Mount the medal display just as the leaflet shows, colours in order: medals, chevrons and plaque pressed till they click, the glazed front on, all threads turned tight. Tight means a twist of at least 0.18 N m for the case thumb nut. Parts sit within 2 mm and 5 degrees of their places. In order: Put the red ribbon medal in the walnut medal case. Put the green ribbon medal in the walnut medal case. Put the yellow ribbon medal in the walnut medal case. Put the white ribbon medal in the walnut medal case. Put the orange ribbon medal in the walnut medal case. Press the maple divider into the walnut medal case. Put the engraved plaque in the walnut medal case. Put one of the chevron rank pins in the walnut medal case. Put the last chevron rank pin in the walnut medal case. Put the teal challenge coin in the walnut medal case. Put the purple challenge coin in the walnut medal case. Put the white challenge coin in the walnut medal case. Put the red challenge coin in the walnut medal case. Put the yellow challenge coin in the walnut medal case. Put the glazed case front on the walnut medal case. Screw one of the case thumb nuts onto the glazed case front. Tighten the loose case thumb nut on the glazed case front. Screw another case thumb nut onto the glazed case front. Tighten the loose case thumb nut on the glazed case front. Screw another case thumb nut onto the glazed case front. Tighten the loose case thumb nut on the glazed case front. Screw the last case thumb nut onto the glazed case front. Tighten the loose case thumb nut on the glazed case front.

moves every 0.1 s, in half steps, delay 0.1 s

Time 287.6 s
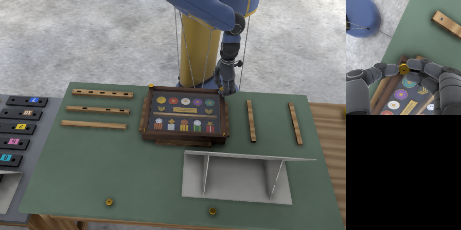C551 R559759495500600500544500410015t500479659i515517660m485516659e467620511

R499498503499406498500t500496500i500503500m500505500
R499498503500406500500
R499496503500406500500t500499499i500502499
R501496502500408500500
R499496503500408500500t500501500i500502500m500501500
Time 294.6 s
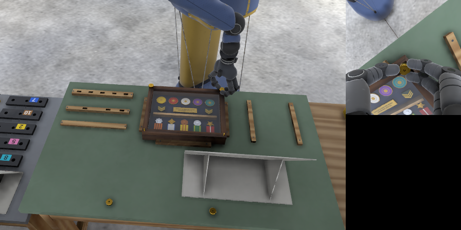C551 R559759495500600499567500425013t500481659i515516659m485516659e468618512

R501496502500586500500e489520497
R501496502500554500500
hold
R500496500500502500500
hold
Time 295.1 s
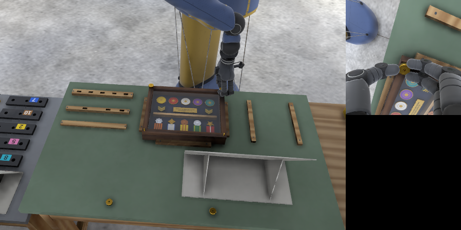C551 R560759495500600500522500402013t500481659i515516659m485515659e467621511

Rt500504498i500498500m500497499
R501496502500496500500t500501499i500499500m500499500
R501496502500486500500t500499500i500501500m500501500
R500498500500454500500t500498500i500503500m500502500
R501498502500424500500t500497500i500504500m500504500
R499496503500410500500t500497500i500504500m500505500
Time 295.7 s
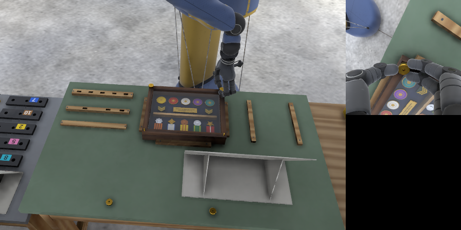C551 R560760494500600500545500410017t500478659i515518659m485517660e467620511

R499496503499406498500
R499496503499408498500m500503500
R499496503500408500500i500501500e498502501
R501498502500408500500i500501500
R501498502500408500500
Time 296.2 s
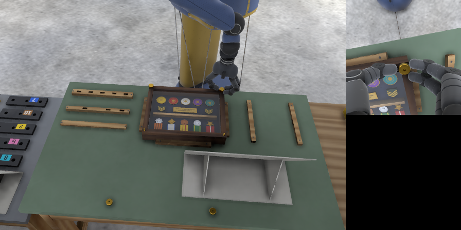C551 R559759494500600500598500478024t500475659i515521659m485522660e468618512

R499496503500408500500i500501501
R499496503500408500500t500501500
R501498502500408500500
R501498502500408500500
R500496500499408498500
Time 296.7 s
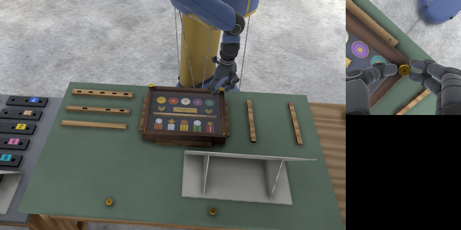C551 R559760494500600500578500562024t500476659i515522660m485522660e470615513

R500496500499408498500
R501496502500408500500
R504496503500406500500
R503498501499406498500
R501498502499408498500
